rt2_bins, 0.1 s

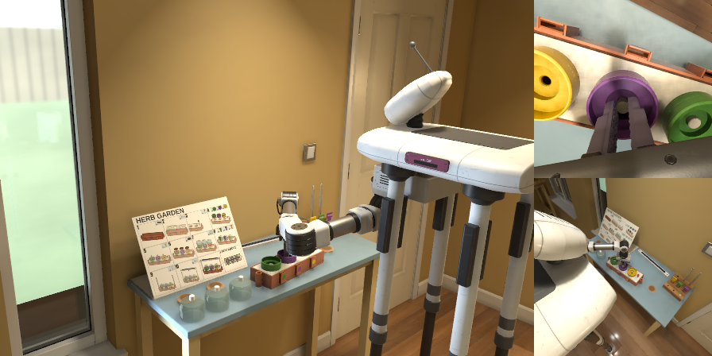R 594 138 82, 0 0 -100, -61 79 0, 14. Base. Camera -710 1349 900, 74 -62 -28, -64 -77 3

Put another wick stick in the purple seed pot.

0 128 128 128 128 128 128 187 128 128 128
